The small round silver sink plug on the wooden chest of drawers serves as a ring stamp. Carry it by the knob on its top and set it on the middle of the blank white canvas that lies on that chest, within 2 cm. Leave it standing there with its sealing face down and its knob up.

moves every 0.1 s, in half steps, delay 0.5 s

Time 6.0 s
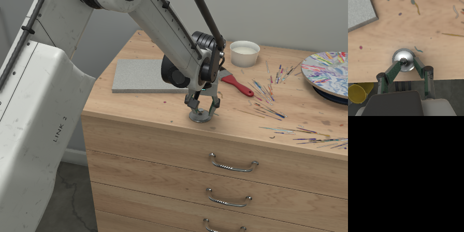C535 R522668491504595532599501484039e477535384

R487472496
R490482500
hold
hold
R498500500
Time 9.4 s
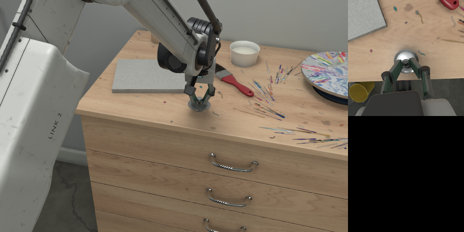C535 R518657497504595531599500486020e472532384

R421504611502484500500
R421516611502486500500
R425524606502486502500
R434536592502488502500
R445542576
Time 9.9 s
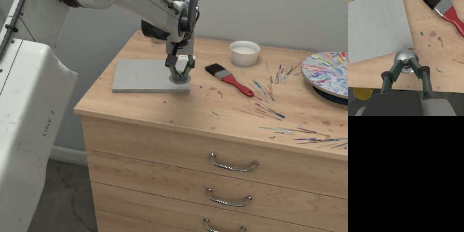C535 R502650520501595531600500496020e466540393

R465542550502494500500
R479534528
R494522511
hold
hold
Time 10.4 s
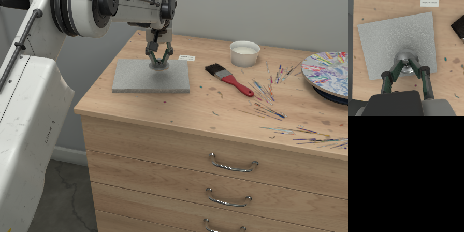C535 R486654542498595531600500506020e461559406

hold
hold
R502506500
R502512500
R502518500
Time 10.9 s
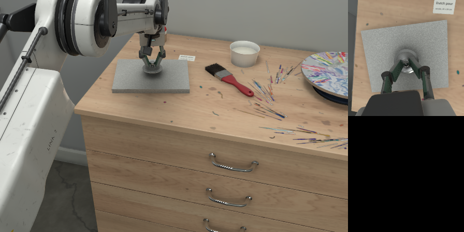C535 R482660547498595531600500508020e460565408

R502520500
R500520500
R500518500
R500512500
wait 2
R500502500500500500536
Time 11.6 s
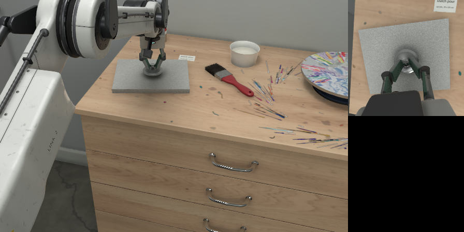C535 R483663547498595531600500508020e460567409

hold
R500502500
hold
hold
hold
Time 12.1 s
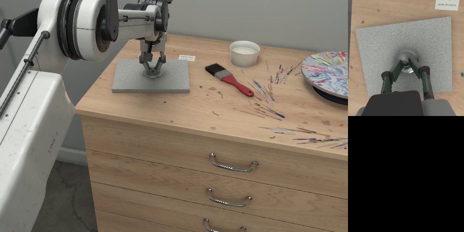C535 R483665547498595531600500508020e460567409

R500494500
R500484500
R501464496
R500438492
R501414485
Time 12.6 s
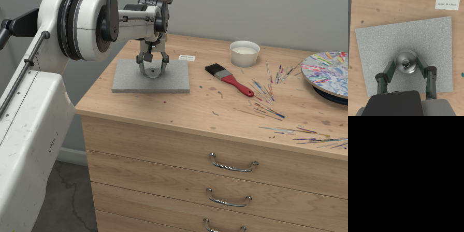C535 R483665547498595531600500508056e460568409

R502394479
R503390475
R503394473
R501416475
R501440482
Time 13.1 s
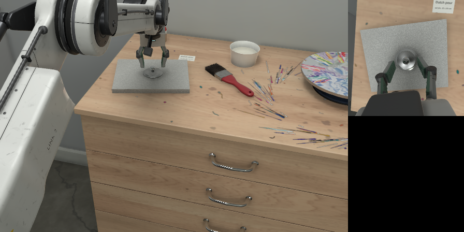C535 R483656546498595531600500508057e460562407

R502464487
hold
hold
hold
hold
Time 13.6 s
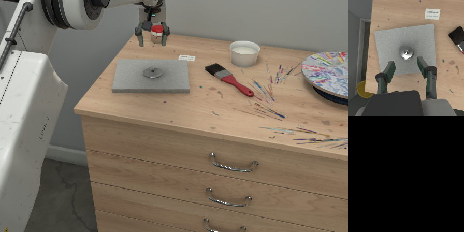C535 R483636541498595531600500508056e459548400

hold
hold
hold
hold
hold
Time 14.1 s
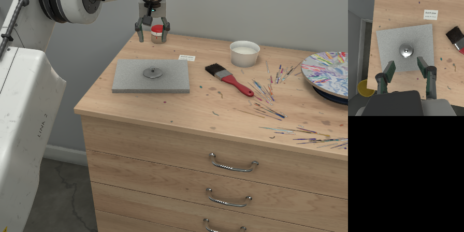C535 R483633540498595531600500508056e459546399

hold
hold
hold
hold
hold
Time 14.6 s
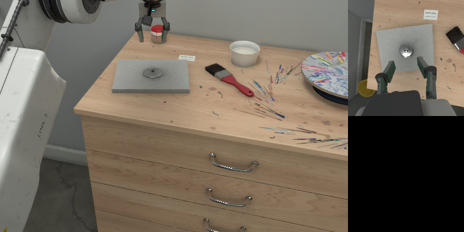C535 R483634540498595531600500508056e459546399

done
